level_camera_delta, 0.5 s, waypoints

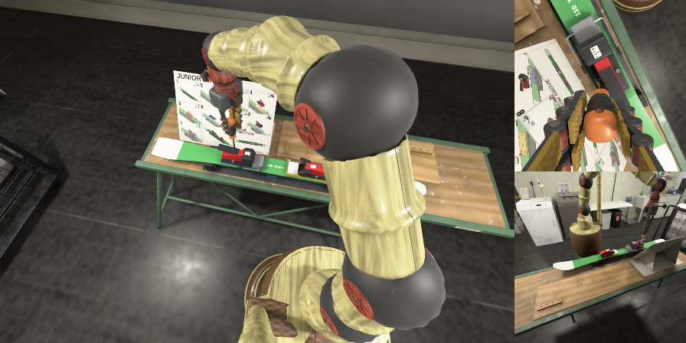R -87 615 495, -1 100 1, -60 0 -80, 31. Base. Camera 867, 0 89 46, 100 0 0

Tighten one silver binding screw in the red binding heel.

R500499502500370500491 B500500500
